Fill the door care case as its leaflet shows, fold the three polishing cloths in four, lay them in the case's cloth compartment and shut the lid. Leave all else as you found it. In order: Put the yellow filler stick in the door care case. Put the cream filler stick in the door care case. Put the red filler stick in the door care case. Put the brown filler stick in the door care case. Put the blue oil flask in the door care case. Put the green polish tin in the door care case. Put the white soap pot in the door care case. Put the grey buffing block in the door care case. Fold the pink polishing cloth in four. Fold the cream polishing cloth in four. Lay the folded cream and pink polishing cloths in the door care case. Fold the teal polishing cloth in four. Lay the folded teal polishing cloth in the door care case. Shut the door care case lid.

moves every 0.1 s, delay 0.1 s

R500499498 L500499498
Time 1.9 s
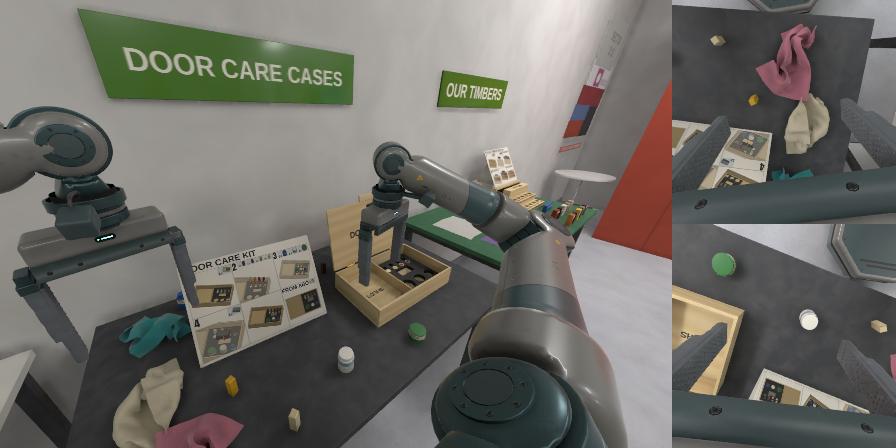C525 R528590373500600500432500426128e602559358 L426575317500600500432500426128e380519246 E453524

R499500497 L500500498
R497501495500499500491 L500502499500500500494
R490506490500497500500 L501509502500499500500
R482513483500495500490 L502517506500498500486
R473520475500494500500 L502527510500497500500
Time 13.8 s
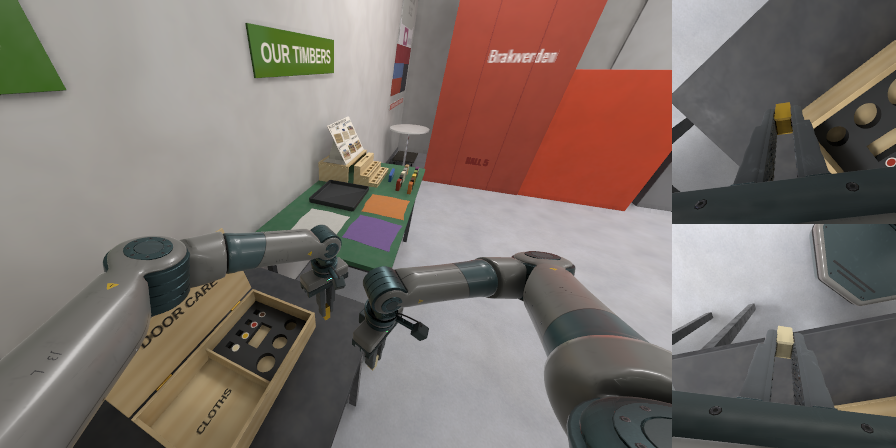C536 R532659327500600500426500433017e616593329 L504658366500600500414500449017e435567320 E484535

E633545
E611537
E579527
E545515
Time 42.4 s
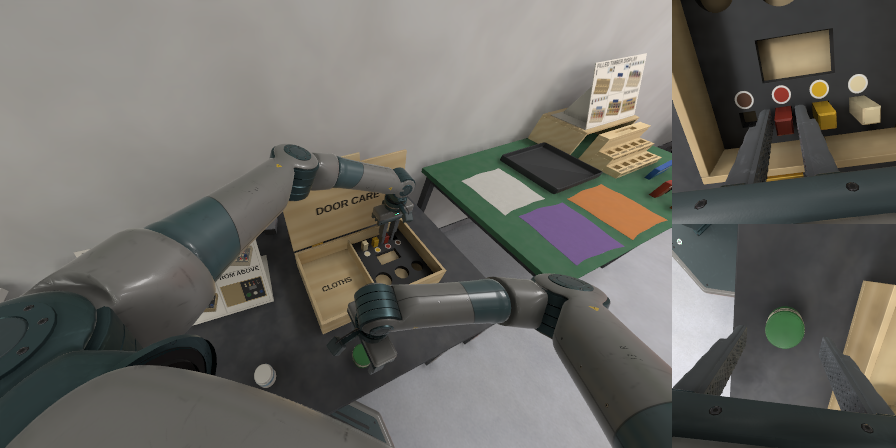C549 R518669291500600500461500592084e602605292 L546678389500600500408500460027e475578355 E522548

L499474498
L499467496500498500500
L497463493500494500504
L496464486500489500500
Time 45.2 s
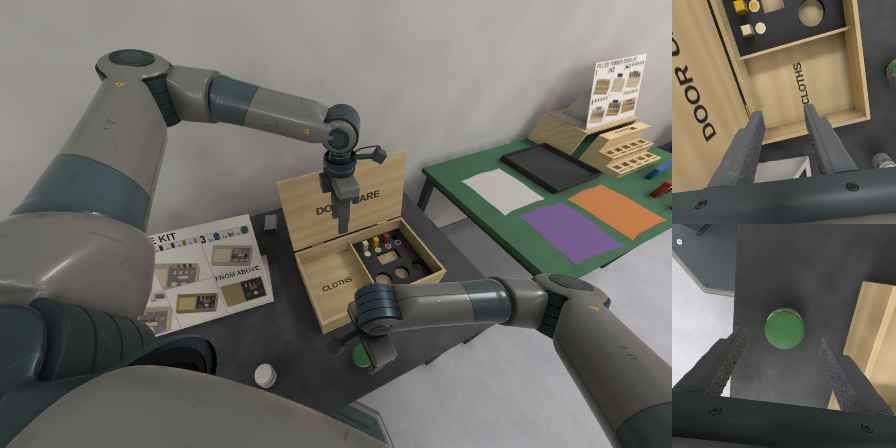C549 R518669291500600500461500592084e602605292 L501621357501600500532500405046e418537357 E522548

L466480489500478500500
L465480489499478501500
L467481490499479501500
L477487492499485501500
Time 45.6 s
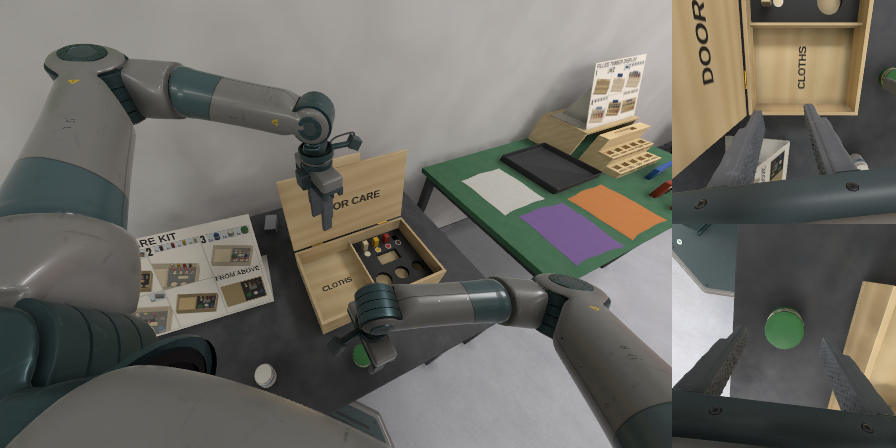C549 R518669291500600500461501592084e602605292 L489614354501600501555500417046e405535353 E522548

L489493495
hold
hold
hold
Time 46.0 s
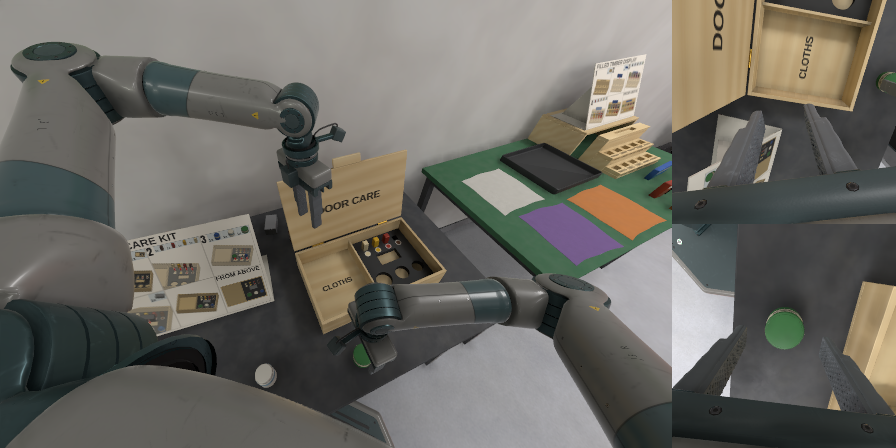C549 R518669291500600500461501592084e602605292 L484611353501600500566500425046e399534350 E522548

hold
hold
L488494499500493500500
L476491500500485500500
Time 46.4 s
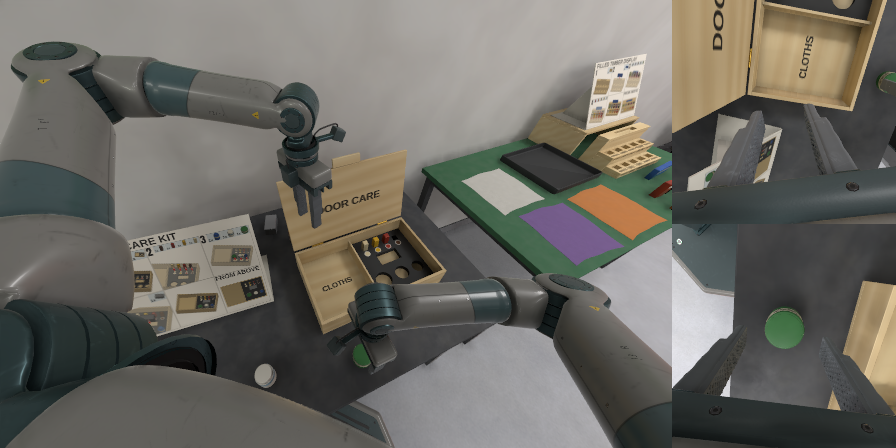C549 R518669291500600500461500592084e602605292 L483611353500600500566500425046e399534350 E522548

L467489504499480500500e469498482
L464490507498478501500
L463491511498478501500
L464492512498478501500
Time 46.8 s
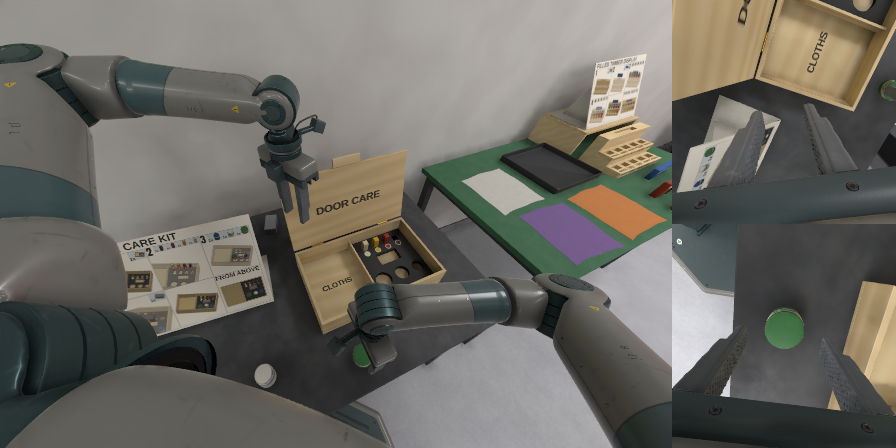C549 R518669291500600500461500592084e602605292 L474609354500600499579499439046e390533345 E522548

L464492512498478501500
L464492512498478501500
L463492512498478502500
L463492512498478502500
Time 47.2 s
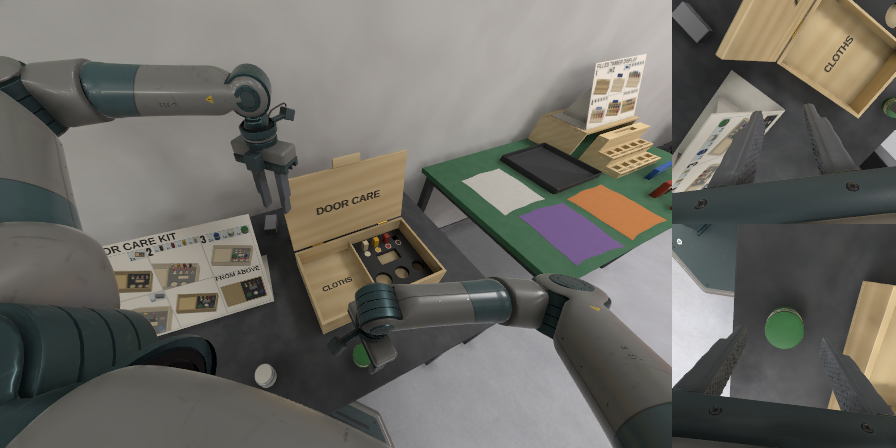C549 R518669291500600500461501592084e602605292 L461606359500600496592498462046e380535338 E522548

L463493512498478502500
L464493512498478501500e479503481
L466494514498478501500
L469496516497478501500
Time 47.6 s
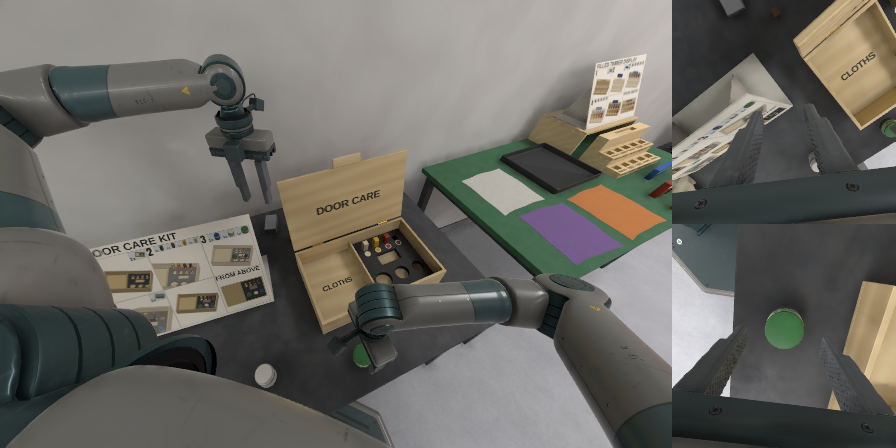C549 R518669291500600500461500592084e603605292 L449604363501600493599499487046e372538331 E522548

L478503524495479501500
L488511532493481500500
L499519541491483499500
L506525545490484498500
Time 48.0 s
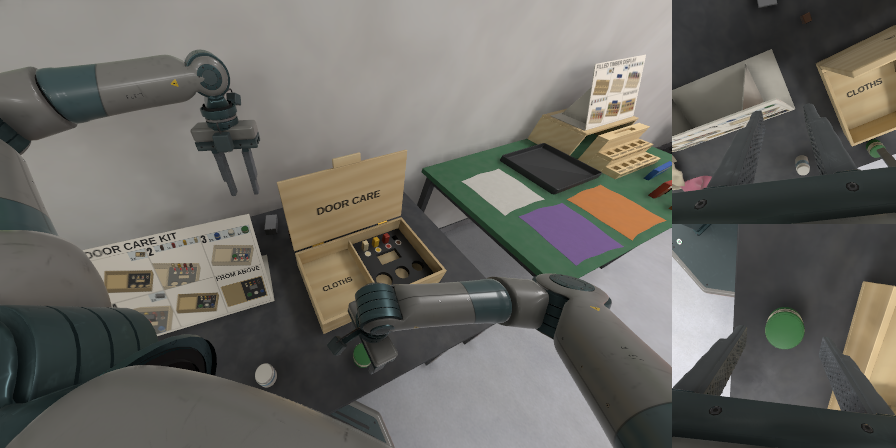C549 R518669291500600500461500592084e603605292 L440605372503599488599499512046e370539330 E522548

L511531543491486499500
L513536537493488499500
L516543527e532511526
L518549519499496499500
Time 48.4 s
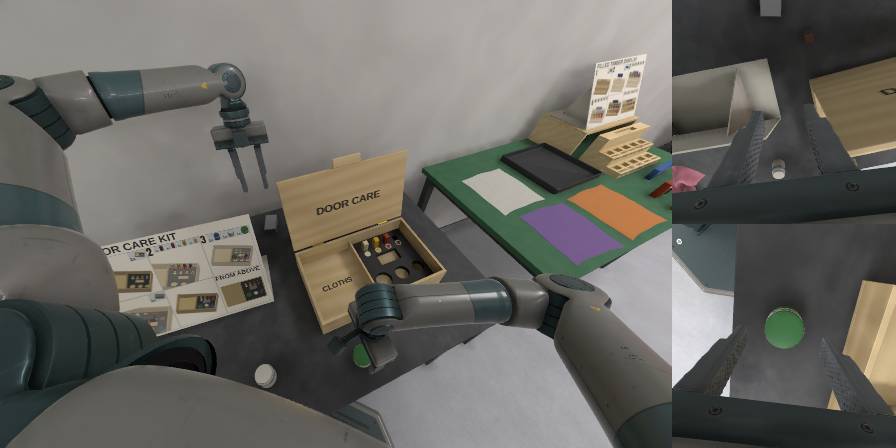C549 R518669291500600500461500592084e603605292 L443615386507597477596500530046e380541339 E522548

L520554513
L521556510
L520558508
L519558506
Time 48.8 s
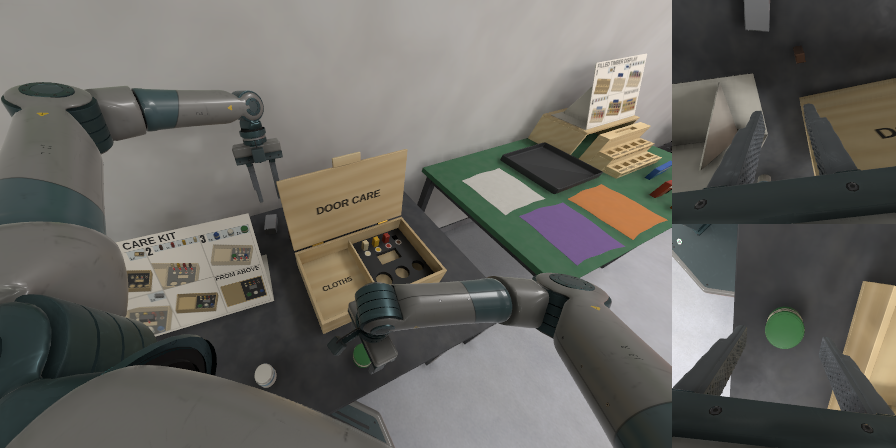C549 R518669291500600500461500592084e603605292 L449632392509596475594500533046e389546346 E522548

L517558504
L514558502
L510555499
L508550498e520524508
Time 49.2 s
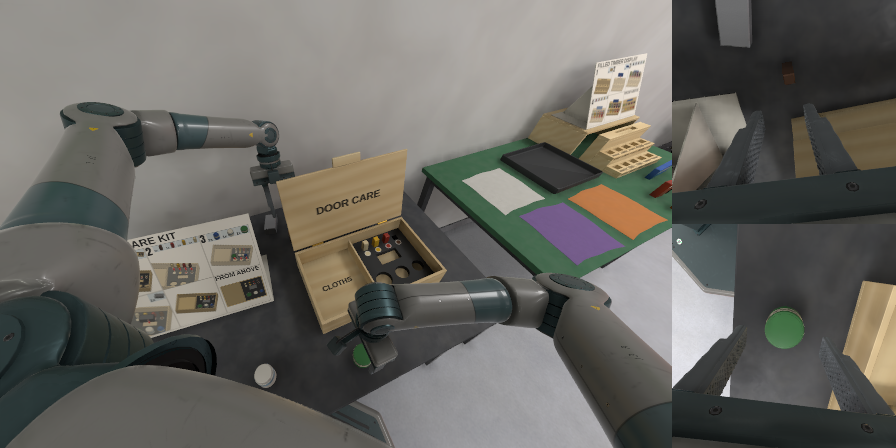C549 R518669291500600500461500592084e602605292 L454652394509596475594500533046e397556350 E522548

L505537497
L504523498
hold
hold
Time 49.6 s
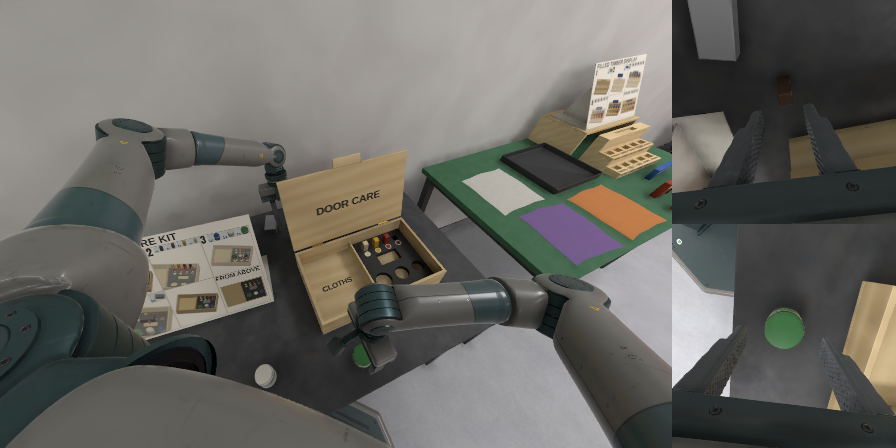C549 R518670291500600500461500592084e602605292 L456668394509596475594500533046e402563352 E522548

hold
hold
hold
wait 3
L501501499500500500497
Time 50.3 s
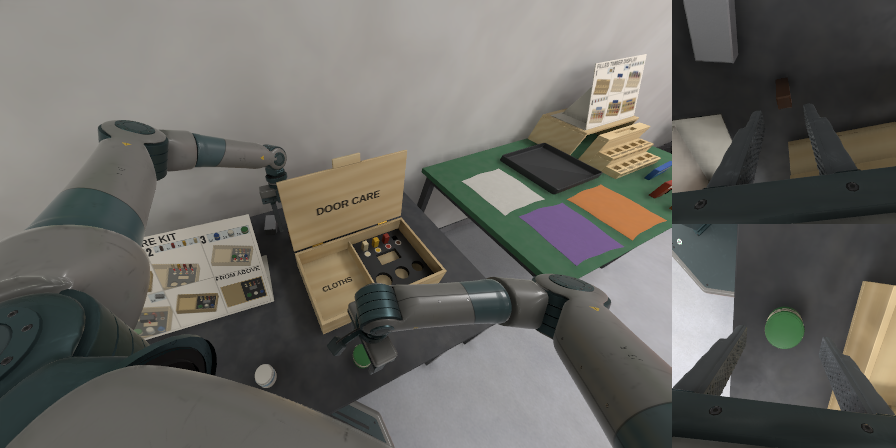C549 R518670291500600500461501592084e602605292 L457669394509597476594499533046e402563352 E522548

L501505499500499501495
L502513499500499501494
L501520499500498501500
L501524499500498500495
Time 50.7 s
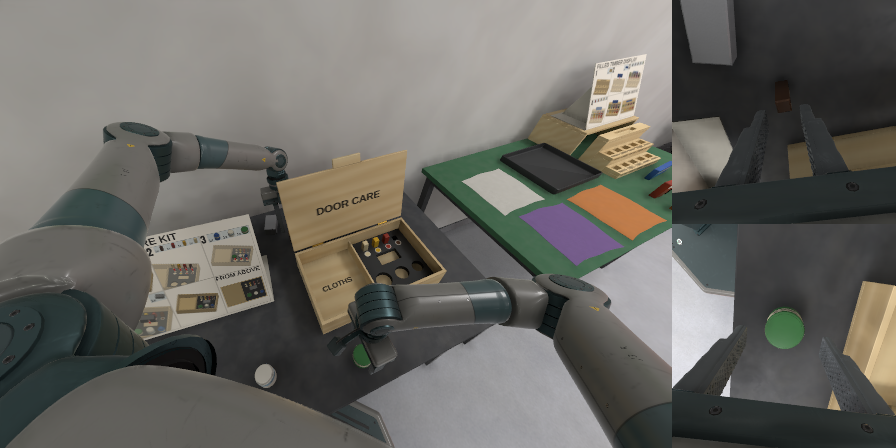C549 R518670291500600500461500592084e602605292 L457671394509597476594500534037e403565353 E522548

L501524499500497500500
L501520499
L501513499
L500507499501499500500
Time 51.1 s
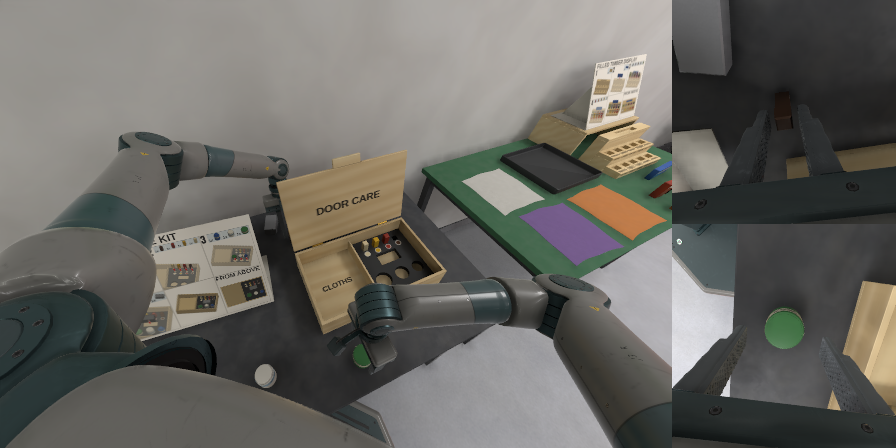C549 R518670291500600500461500592084e602605292 L457680394509596475593500536032e406570353 E522548

hold
L500499499501500500497
L500498499500500500497
L501498499500500500497
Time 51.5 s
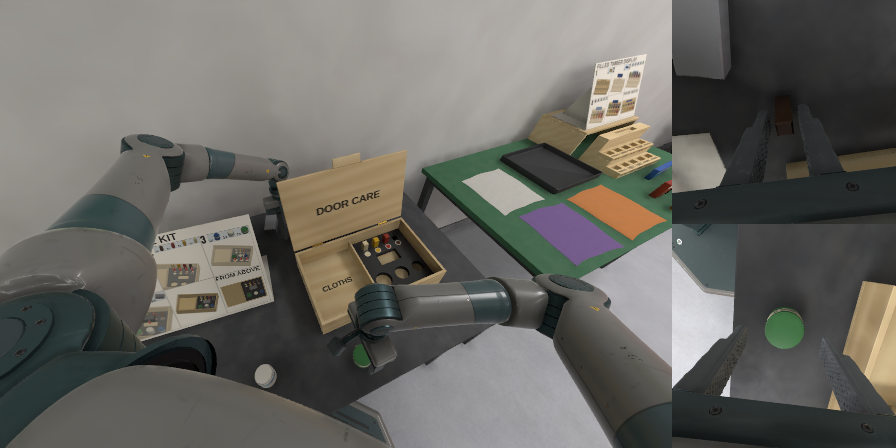C549 R518670291500600500461500592084e602605292 L457681394509597476593500537029e406571353 E522548

hold
hold
hold
L500499498500500500495
hold
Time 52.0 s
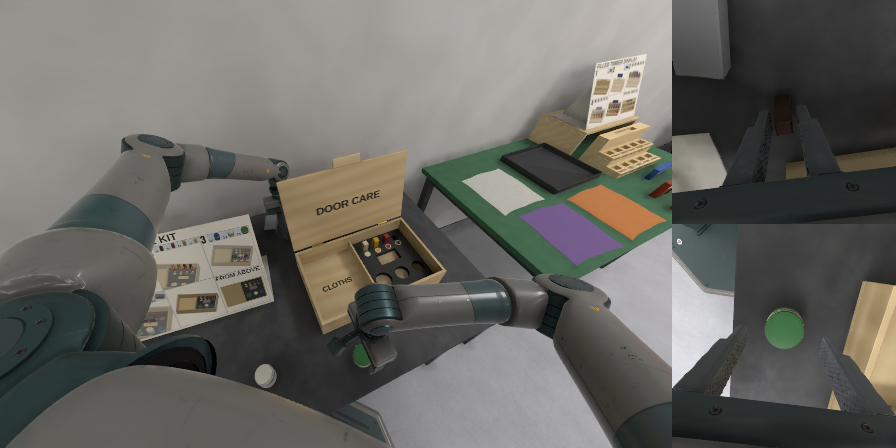C549 R518670291500600500461501592084e602605292 L457681395510597476593500537024e406571353 E522548

L500499499500500500495
L500498499
L501498499500500501495
hold
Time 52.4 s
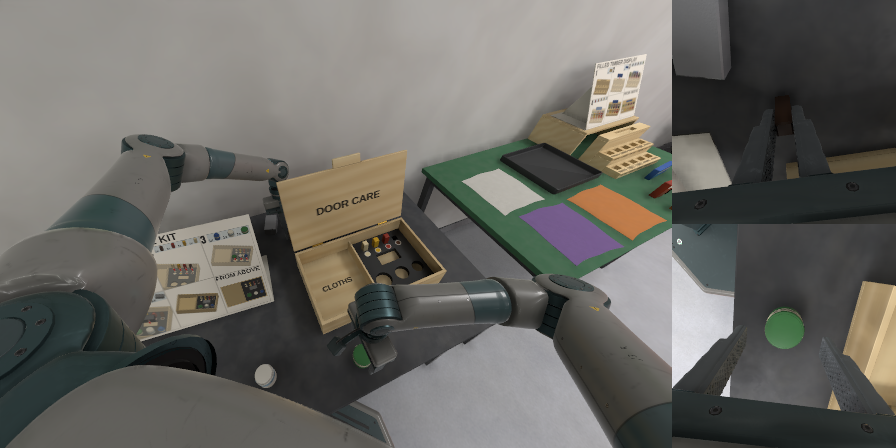C549 R518670291500600500461501592084e602605292 L457681395510597476593500537017e406571353 E522548

hold
hold
L500495498500500500495
L500489498
L498475499
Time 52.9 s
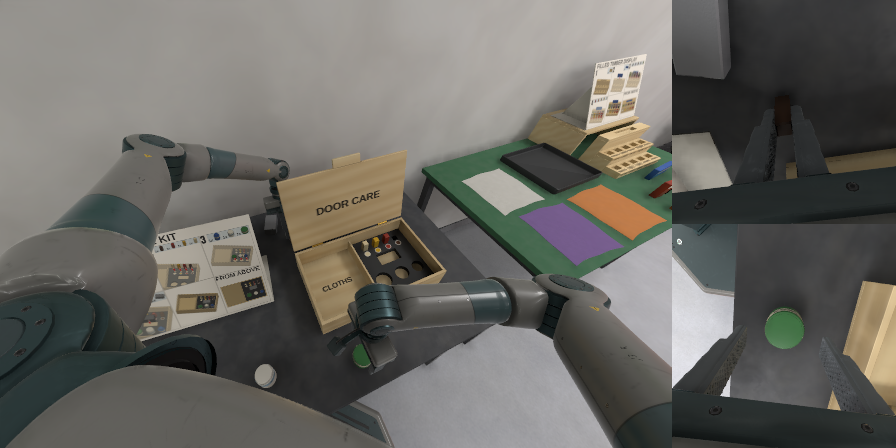C549 R518670291500600500461501592084e602605292 L457681394509597476593501537017e407571353 E522548

L497462499
L497449499
L497441499
L495438498500500500500
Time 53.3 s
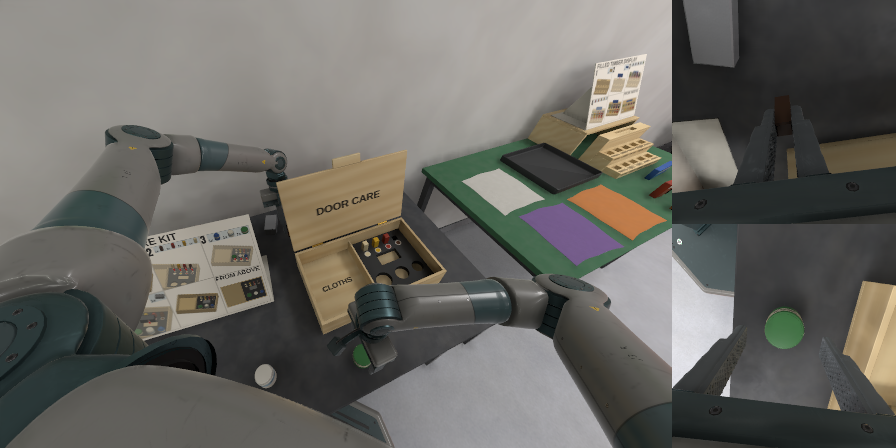C549 R518670291500600500461501592084e602605292 L456670395509597476593500537017e402565352 E522548

L494437497e484470494
L491438496e484471493
Re501500500 L488438494e483471491
L486439492
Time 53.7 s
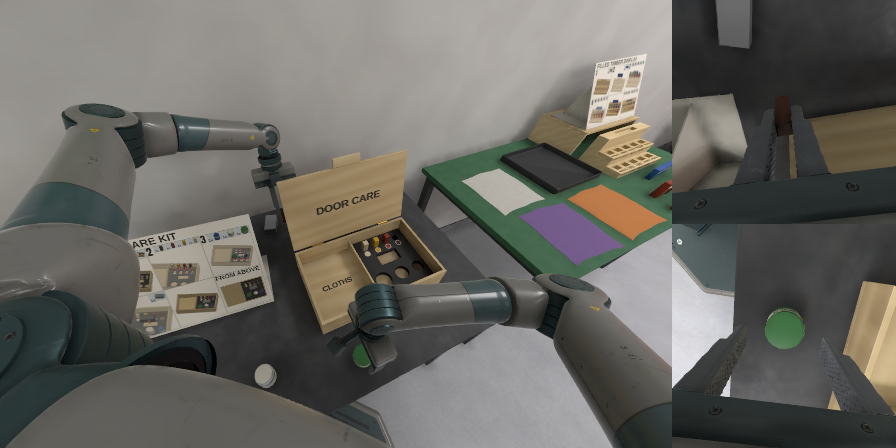C549 R518669291500600499461501592084e602605292 L454649394509597477593500537017e395554349 E522548

L484440490
L483440489
L482440489
L483442488500501500500
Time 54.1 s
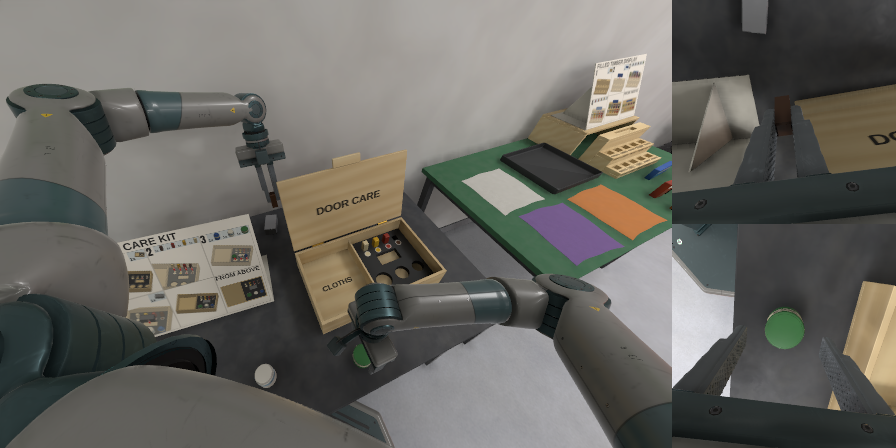C549 R518669291500600500461501592084e602605292 L449629392509597477593500537017e388545345 E522548

L484446485500504500500
L486455479501509501500
L487464473502514501500e484486485
L489472468504518501500
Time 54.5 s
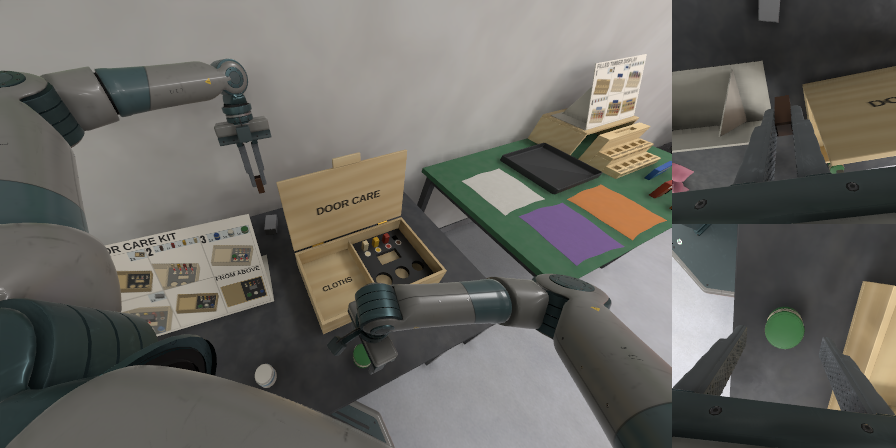C549 R518669291500600500461501592084e603605292 L443611388508597477594500533017e381540339 E522548

L490477466504520501500
L494480466504521501500
L498484467503521500500
L507489470502522500500
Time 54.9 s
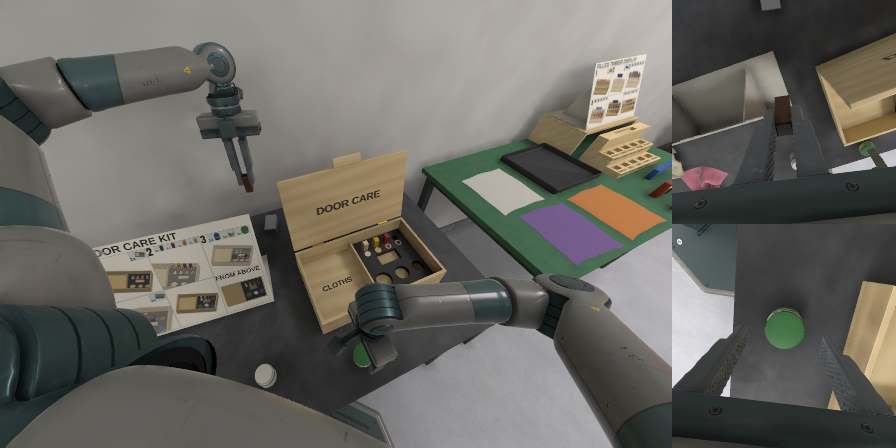C549 R518669291500600500461501592084e603605292 L440602377503598481599500511017e374537333 E522548

L516494474501522500500
L523498477500522500500
L526501479500522500500
L528501479500522500500
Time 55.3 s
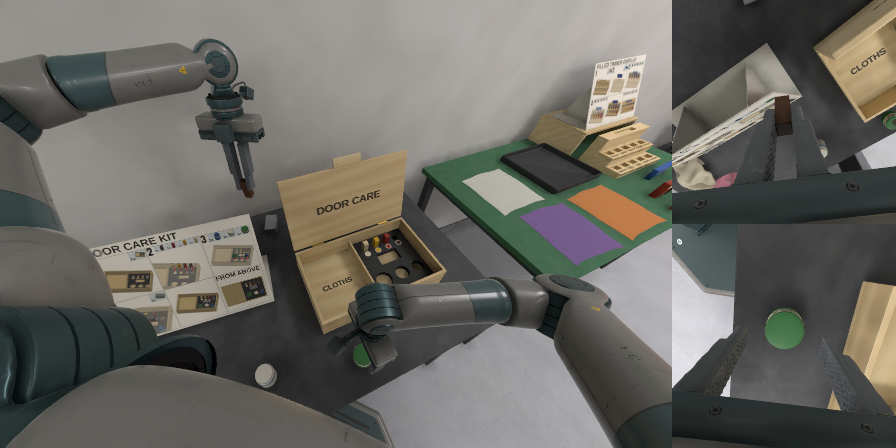C549 R518669291500600500461501592084e603605292 L443600368498599483599500485017e374536333 E522548

L528502479500522500500
L528502479500522500500e520492515
L528502480500522500500
L528502480500522500500
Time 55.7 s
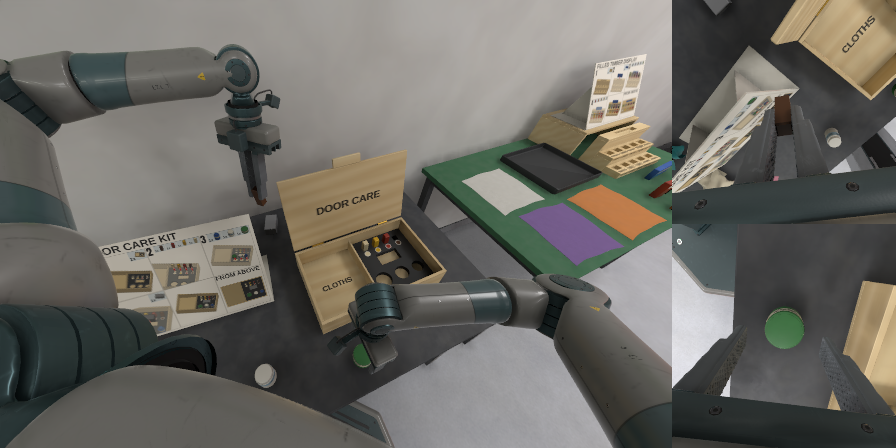C549 R518669291500600500461501592084e603605292 L452601362493599485592500460017e380534337 E522548

L528502480499522500500
L528502479499522500500
L528502480500522500500
L529502481500522499500
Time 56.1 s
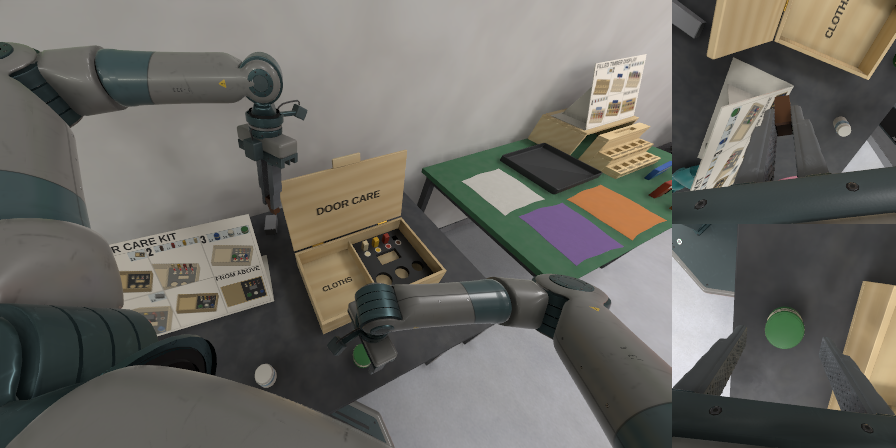C549 R518670291500600500461501592084e602605292 L462602355489598487578500438017e387532343 E522548

L528503483500521499500
L520502488500515500500
L511501493500508500500e512497506
L504499496e505497502
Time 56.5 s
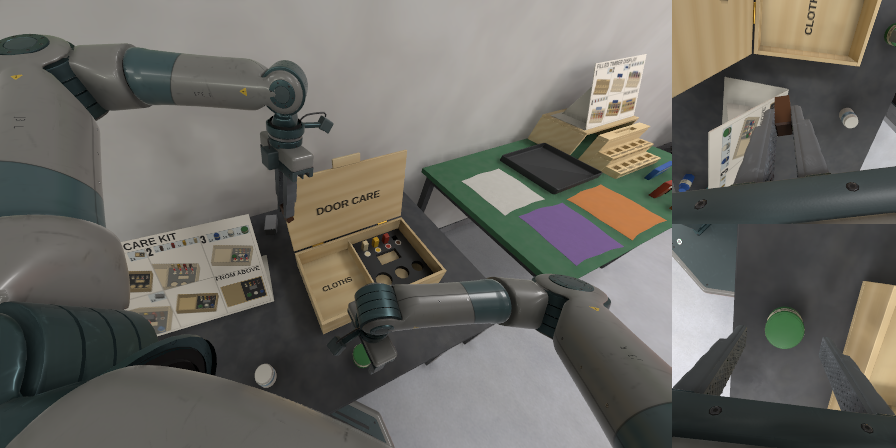C549 R518670291500600500461501592084e602605292 L471603350486599490561500421017e396531347 E522548

hold
hold
hold
L512504500500507501500
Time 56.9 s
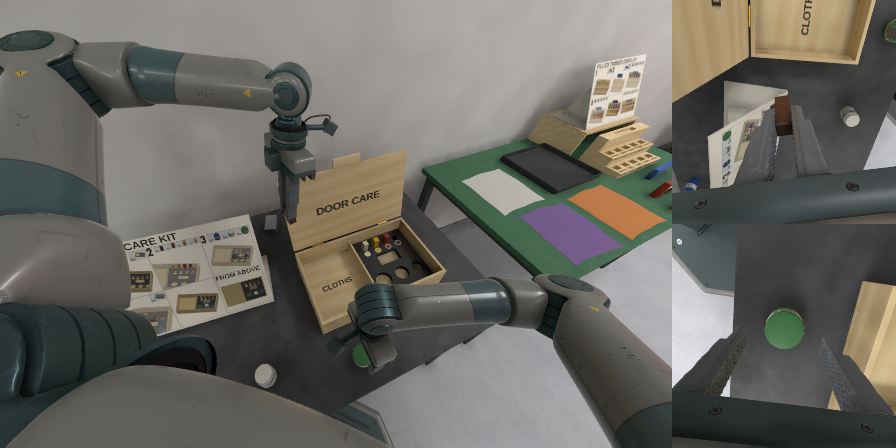C549 R518670291500600500461501592084e602605292 L471603349486599490559500419017e397530348 E522548

L524509501500515501500
L534514504500520501500
L537516506501522501500
L537517507501522501500
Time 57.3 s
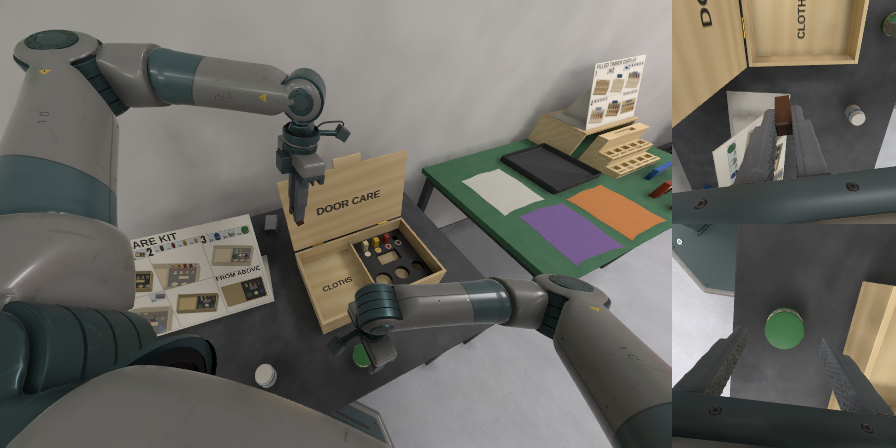C549 R518670291500600500461501592084e603605292 L478606350484598492548500412017e404531352 E522548

L537517508501522501500
L537517508500522501500e546506514
L538517508500523501500
L538517508501523502500
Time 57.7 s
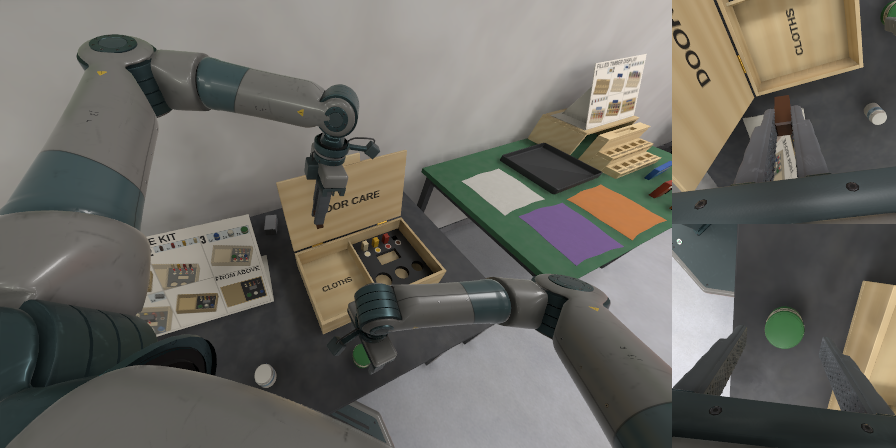C549 R518670291500600500461500592084e602605292 L490612353481598496523501403017e419533357 E522548

L538517509501523501500
L538517508501522501500
L538517508501522501500
L538517508501522501500
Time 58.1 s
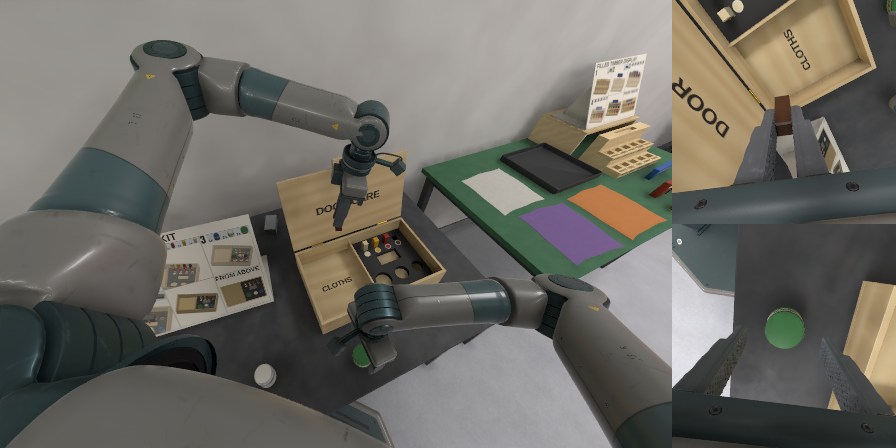C549 R518670291500600500461500592084e602605292 L502618357478598502496501400017e434536360 E522548

L538517509500522501500
L538517509500522501500
L538517509501523501500
L538517508501523501500
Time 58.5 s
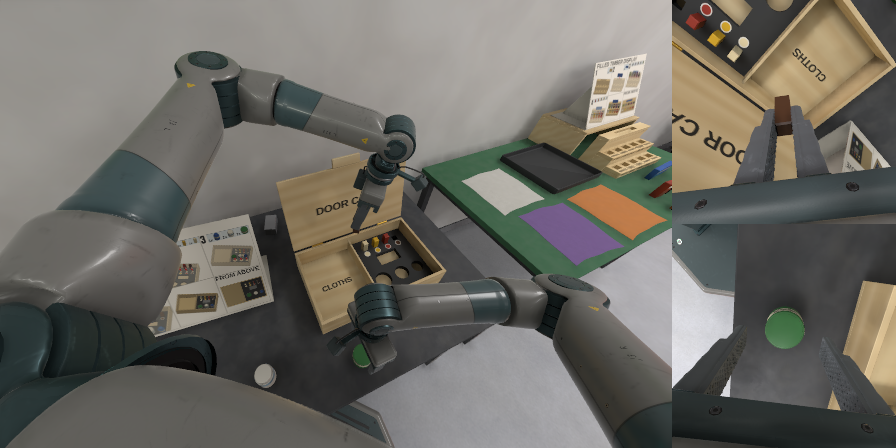C549 R518670291500600500461500592084e602605292 L515625360478597507471501404017e448540362 E522548

L538517509501523501500
L538518510501522501500e539510496
L539519514501522501500
L539521519501522501500
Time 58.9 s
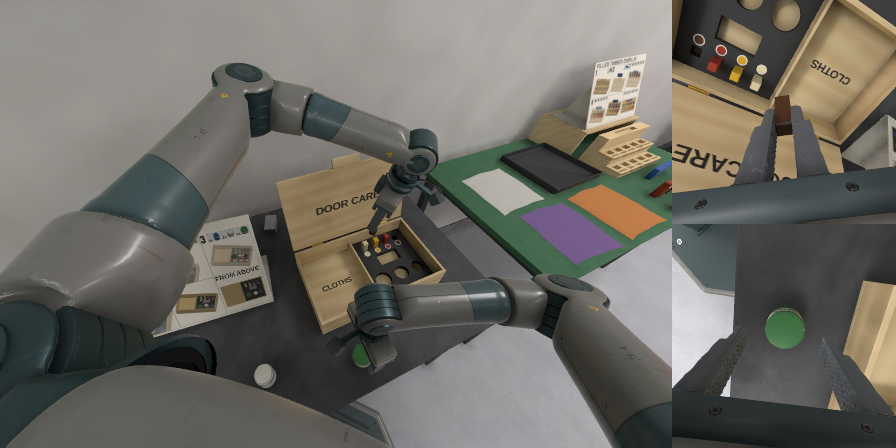C549 R518670291500600500461500592084e602605292 L528631364479597514446500416017e461543361 E522548

L539523526501522500500
L539525531501522500500
L539526535501523499500
L538526536501523499500
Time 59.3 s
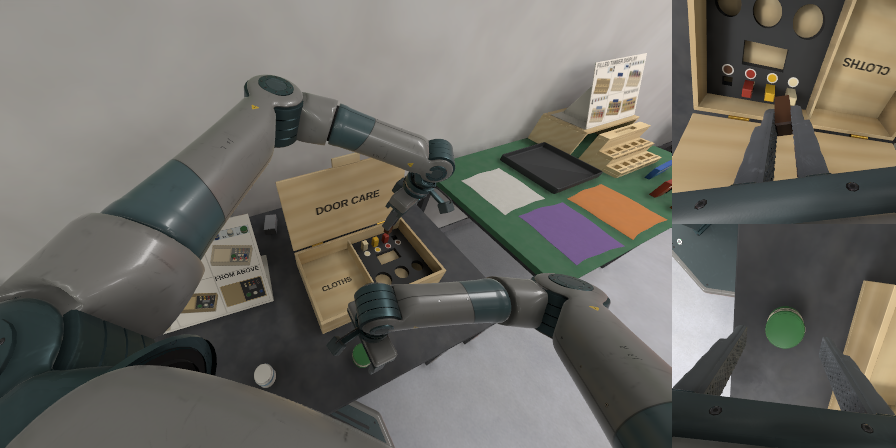C549 R518669291500600500461500592084e601605292 L542638372482597519427500432017e472548359 E522548

L537527536501522499500
L530531534501518499500
L522535532501514499500
L510541527501509499500
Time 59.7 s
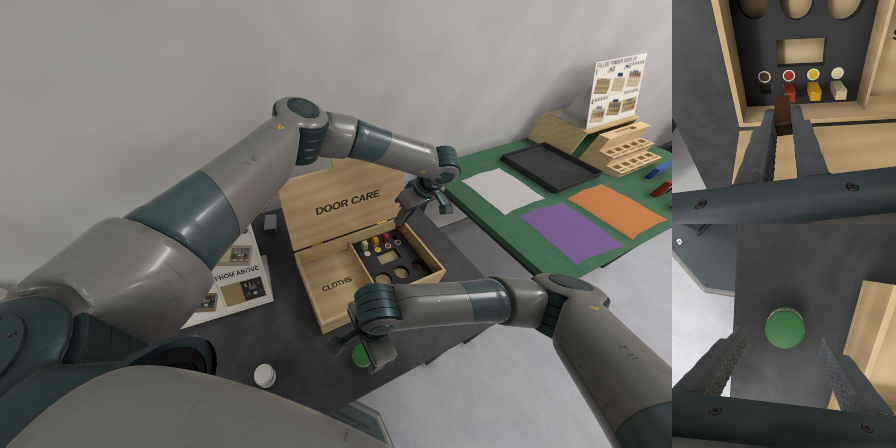C549 R518669291500600500461500592084e601605292 L554648384487597522412499453017e483557356 E522548

L502544522501505499500
L497541515
L496534509
L497523504
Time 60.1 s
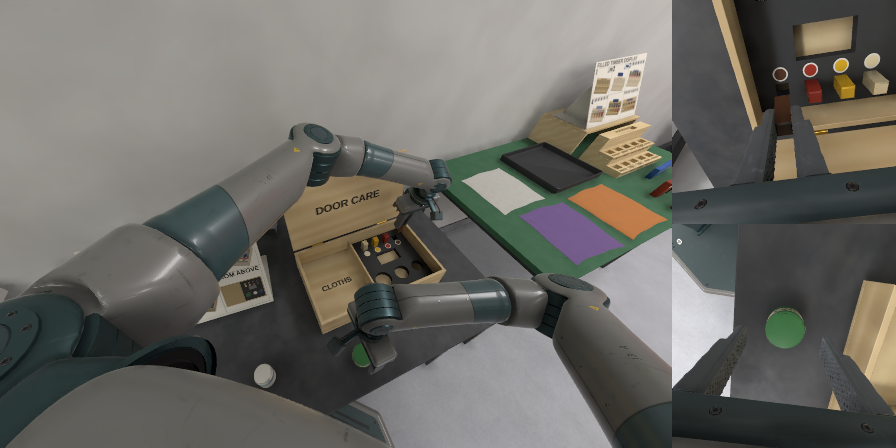C549 R518669291500600500461500592084e601605292 L557663392490597523408500460017e487567353 E522548

L498514501
L499506500
hold
hold
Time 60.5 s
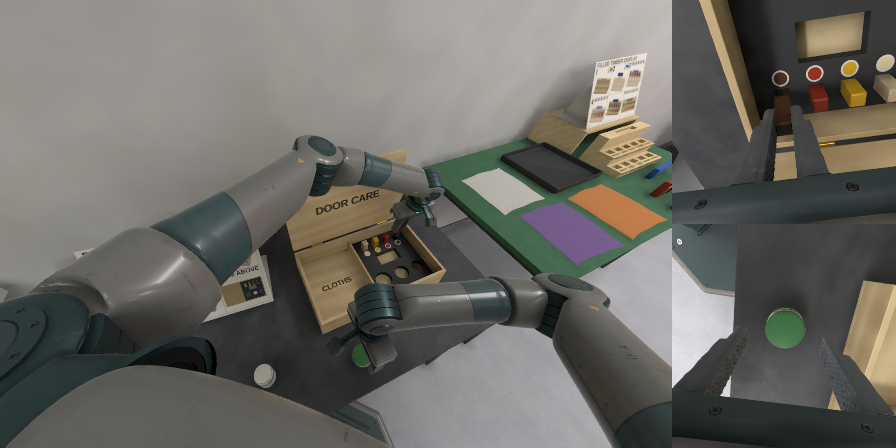C549 R518669291500600500461500592084e601605292 L556669394490597524408501460017e488571352 E522548

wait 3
L498499499
hold
L498499499
hold
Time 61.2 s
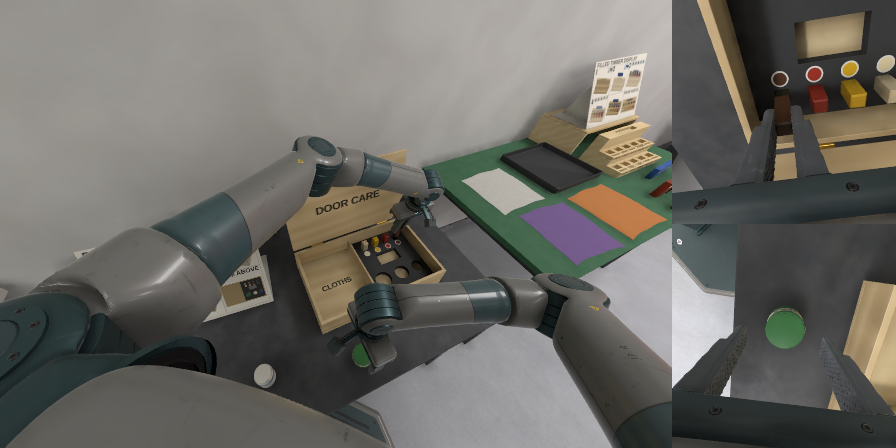C549 R518669291500600500461500592084e601605292 L556670394490597524408501460017e488572352 E522548

hold
L499500499
L499502499
L499505499500501501500
L499506499
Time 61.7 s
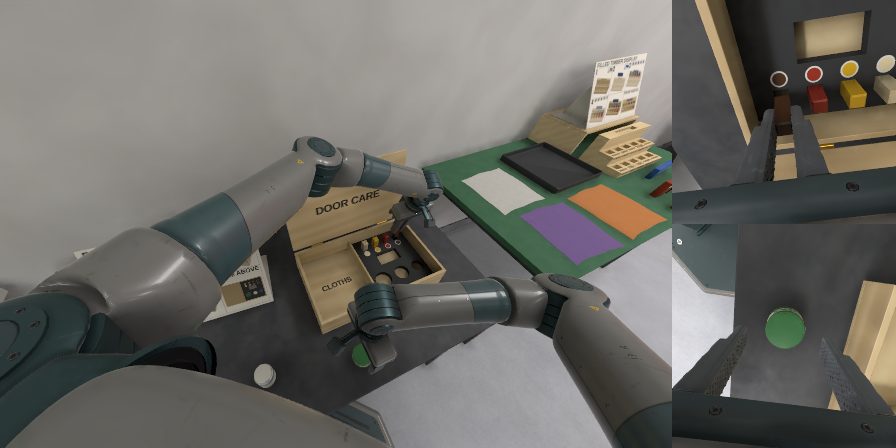C549 R518669291500600500461500592084e601605292 L556670394490597524408501460017e488572352 E522548

L499506499
L499505499500500500500
L500505498
L500505499
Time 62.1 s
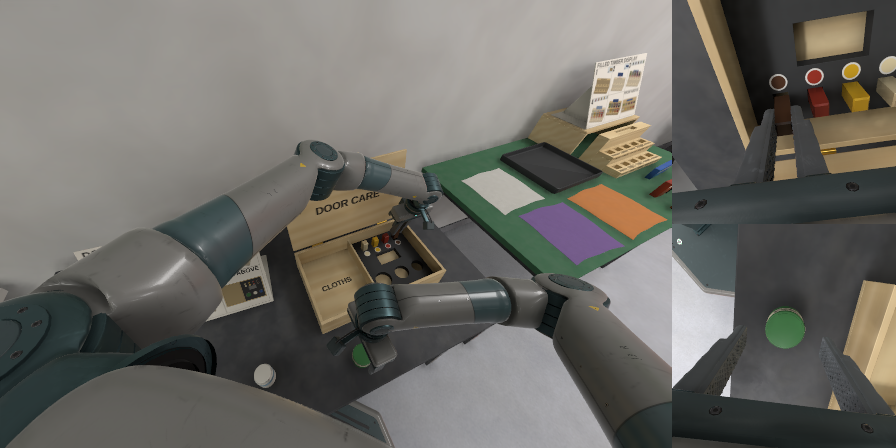C549 R518669291500600500461500592084e601605292 L556673394490597524408500461017e488574351 E522548

L499505499
L499505499
L499505498
L499506498
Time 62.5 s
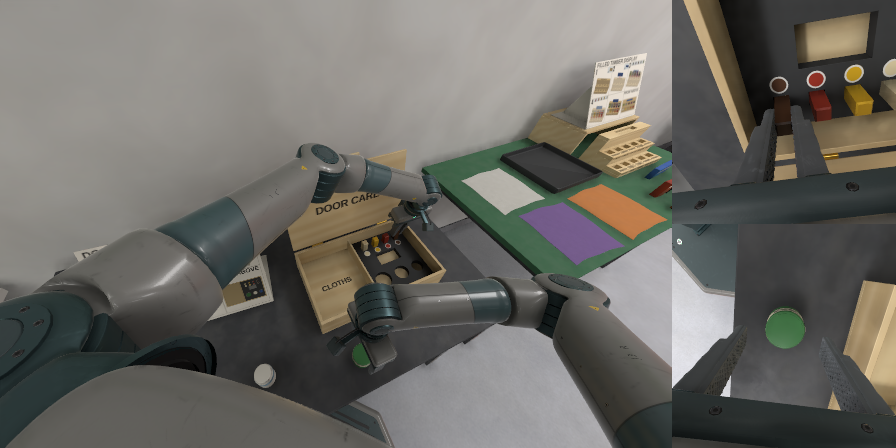C549 R518669291500600500461500592084e601605292 L556675394490597524408500461017e489575351 E522548

L499506499
L499505499
L499505499
L499505499
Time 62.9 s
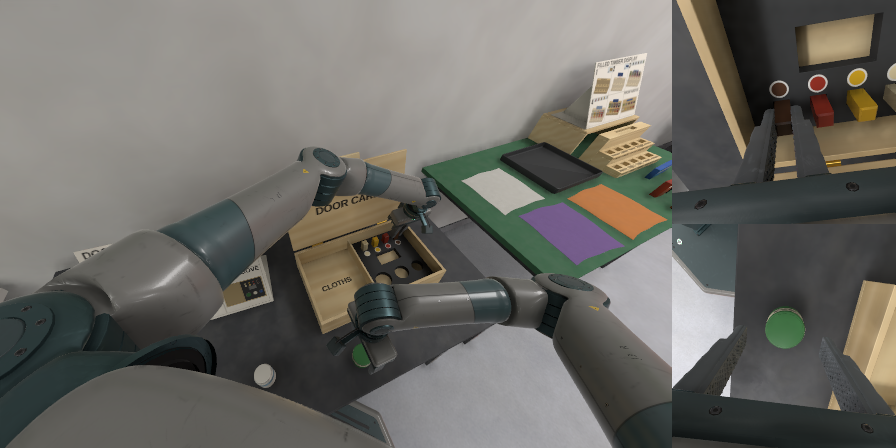C549 R518669291500600500461500592084e601605292 L556677394490597524408500461017e490577350 E522548

L499505499
hold
L499499499
hold
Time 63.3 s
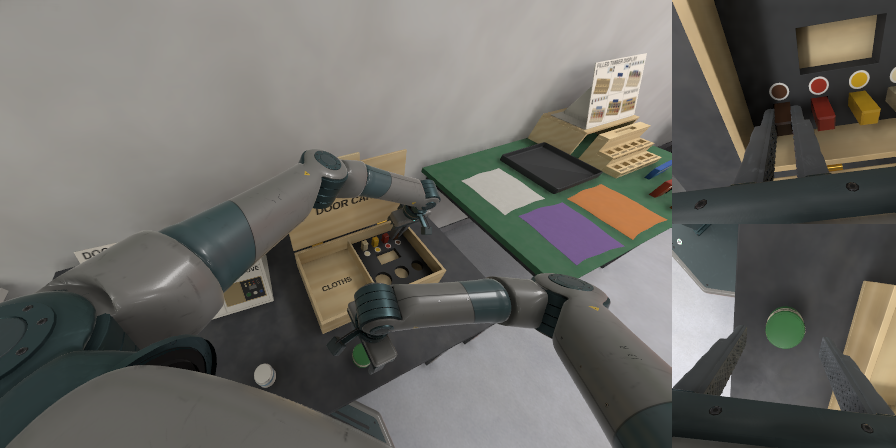C549 R518669291500600500461500592084e601605292 L556678394490597524408500461017e490578350 E522548

hold
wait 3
L499499499500500500510
hold
hold
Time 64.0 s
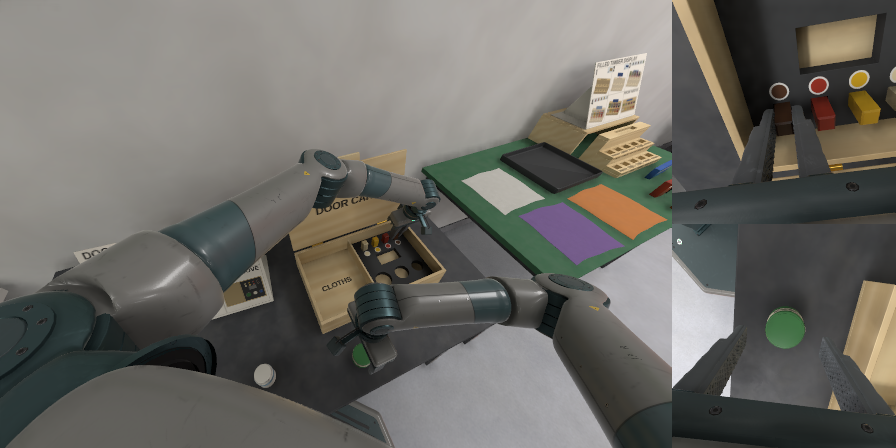C549 R518669291500600500461500592084e601605292 L556678394490597524408500461027e490578350 E522548

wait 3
L499496498
L499492498
L500483497
L500474496
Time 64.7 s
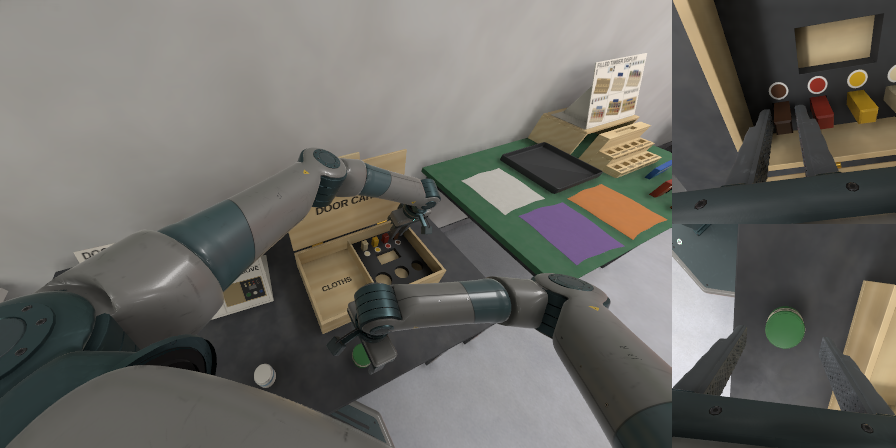C549 R518669291500600500461500592084e601605292 L556677394490597524408500461027e490577350 E522548

L497466493
L492461489500500500507
L482459482
L474459476499500500505
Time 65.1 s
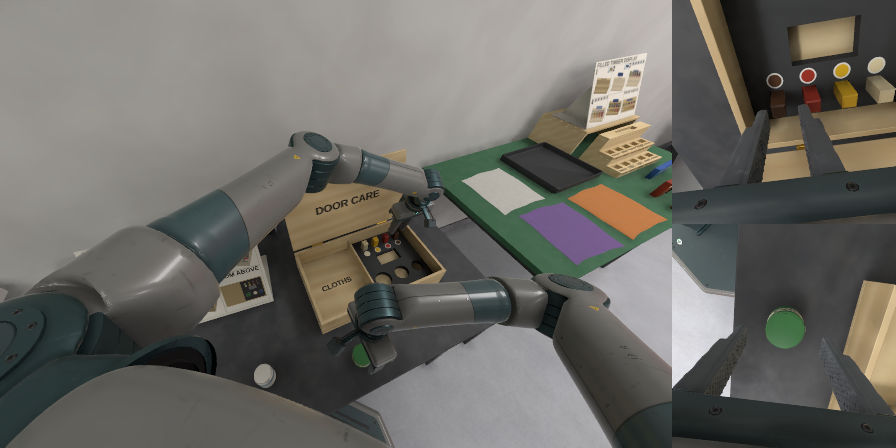C549 R518669291500600500461500592084e601605292 L554666391490596524408500461034e486570353 E522548

L466460471
L463460469499500500505
L461461468
L460462469499499501503
